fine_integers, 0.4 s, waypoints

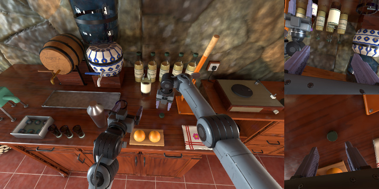R 683 -270 1105, -1 0 -100, -48 -88 0, 60. L 589 -50 1281, 85 -45 -29, 47 88 0, 94. Base. Head -14 46. Camera 238 -20 1725, 67 -17 -72, -25 -97 0
68305,-26985,110498,30418,-7730,-91,6010,58853,-5028,128070,4507,18213,-3370,9400,0,0,0,-2481,8010

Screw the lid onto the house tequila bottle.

68294,-27395,109798,30425,-7706,37,5800,58850,-5032,128067,4505,18212,-3370,9400,6,-8,1,-2464,8038
